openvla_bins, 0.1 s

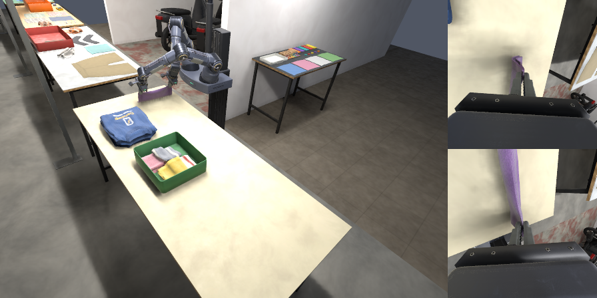R -450 -529 2032, -37 40 84, -50 -85 18, 5. L -648 -441 1901, -37 40 84, -50 -85 18, 4. Base. Camera 1045, 8 -76 -64

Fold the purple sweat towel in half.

131 134 128 130 128 129 0 131 134 128 130 127 129 0 128 128 128
